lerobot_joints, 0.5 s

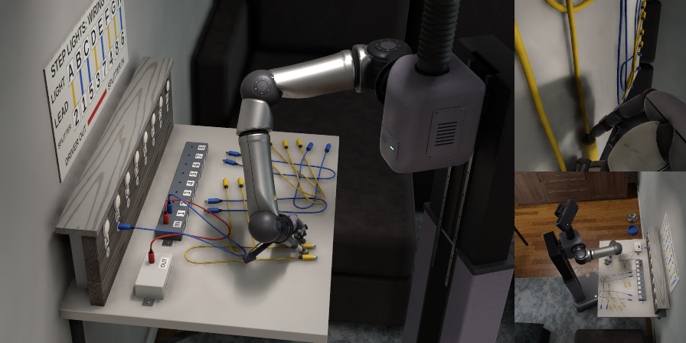R joints 86 10 43 91 118 86 -21, 273 -75 10, -61 9 -79, -21 -98 5, 14, tips 10 21 104, 12 59 105, 6 36 62, -9 34 55. Torso joints 831. Base. Camera 782 1289 1213, -23 -79 -57, -96 27 2
{"j1.pos": 86.0, "j2.pos": 9.8, "j3.pos": 43.2, "j4.pos": 90.9, "j5.pos": 118.4, "j6.pos": 86.5, "j7.pos": -20.9, "grip.pos": 17, "thumb_x.pos": 9.7, "thumb_y.pos": 21.0, "thumb_z.pos": 103.8, "index_x.pos": 12.4, "index_y.pos": 58.9, "index_z.pos": 105.2, "middle_x.pos": 5.7, "middle_y.pos": 36.3, "middle_z.pos": 62.5, "ring_x.pos": -8.7, "ring_y.pos": 33.8, "ring_z.pos": 55.0, "t1.pos": 831.4, "forward.pos": 0.0, "left.pos": 0.0, "turn_left.pos": 0.0}

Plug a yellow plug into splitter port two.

{"j1.pos": 85.7, "j2.pos": 9.6, "j3.pos": 43.0, "j4.pos": 90.8, "j5.pos": 118.2, "j6.pos": 86.3, "j7.pos": -20.7, "grip.pos": 0, "thumb_x.pos": 12.4, "thumb_y.pos": 28.1, "thumb_z.pos": 104.6, "index_x.pos": 13.2, "index_y.pos": 51.0, "index_z.pos": 105.4, "middle_x.pos": 5.7, "middle_y.pos": 36.4, "middle_z.pos": 62.6, "ring_x.pos": -8.7, "ring_y.pos": 33.8, "ring_z.pos": 55.1, "t1.pos": 831.1, "forward.pos": 0.1, "left.pos": 0.0, "turn_left.pos": 0.0}
